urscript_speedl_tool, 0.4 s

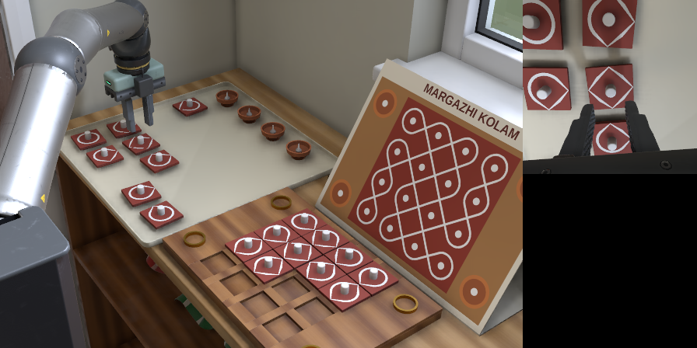R -250 781 1345, 1 100 -1, 79 0 62, 31. Camera 851, 0 56 83, 100 0 0

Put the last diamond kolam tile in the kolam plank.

speedl(in_tool([0.017, 0.002, 0.009, -0.01, 0.03, -0.01]), a=5)
rq_move(184)
